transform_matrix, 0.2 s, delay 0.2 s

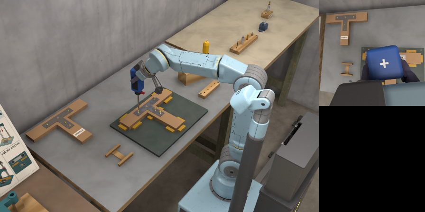R 505 108 220, 64 13 -75, 20 -98 1, 42. Base. Camera -302 950 1107, 47 -58 -66, -77 -63 1
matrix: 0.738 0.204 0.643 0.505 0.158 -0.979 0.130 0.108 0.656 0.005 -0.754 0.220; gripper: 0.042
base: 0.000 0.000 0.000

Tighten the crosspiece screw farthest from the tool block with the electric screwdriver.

matrix: 0.737 0.204 0.644 0.507 0.159 -0.979 0.129 0.109 0.657 0.007 -0.754 0.218; gripper: 0.032
